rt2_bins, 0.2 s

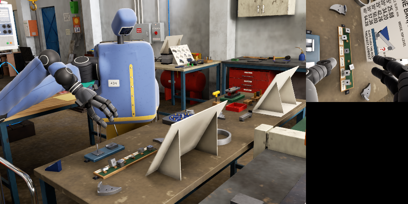R 633 -45 1063, 10 66 -74, 69 49 53, 82, tips 0 -59 177, 15 45 176, -15 45 176. Base. Camera 1875 113 1460, -97 3 -25, 4 100 -4

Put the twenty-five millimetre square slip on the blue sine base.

0 119 142 107 101 110 140 151 128 133 128 128 121 120 128 121 120 128 128 128
